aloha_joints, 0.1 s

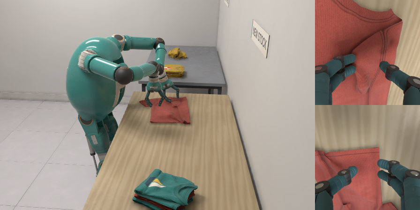R joints 82 55 -74 118 -98 83 72, 390 -125 121, 7 1 -100, -99 -15 -7, 36, tips 0 -27 145, 12 26 146, -12 26 147. L joints 76 59 -89 122 -136 76 104, 441 199 39, 44 12 -89, 87 20 45, 43, tips 0 31 145, 12 -29 146, -12 -29 146. Torso joints 486. Base. Camera 863 -2032 945, -22 90 -39, 97 24 1
[1.319, 1.032, -1.556, 2.129, -2.371, 1.318, 1.810, 0.34, 0.000, 0.031, 0.145, 0.012, -0.029, 0.146, -0.012, -0.029, 0.146, 1.440, 0.963, -1.299, 2.067, -1.706, 1.453, 1.259, 0.28, 0.000, -0.027, 0.145, 0.012, 0.026, 0.146, -0.012, 0.026, 0.147, 0.486, 0.000, 0.000, 0.000]

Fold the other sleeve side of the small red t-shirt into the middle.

[1.311, 1.031, -1.556, 2.162, -2.384, 1.342, 1.835, 0.34, 0.000, 0.031, 0.145, 0.012, -0.030, 0.146, -0.012, -0.030, 0.146, 1.440, 0.963, -1.299, 2.067, -1.706, 1.453, 1.259, 0.29, 0.000, -0.027, 0.145, 0.012, 0.026, 0.146, -0.012, 0.026, 0.147, 0.486, 0.000, 0.000, 0.000]
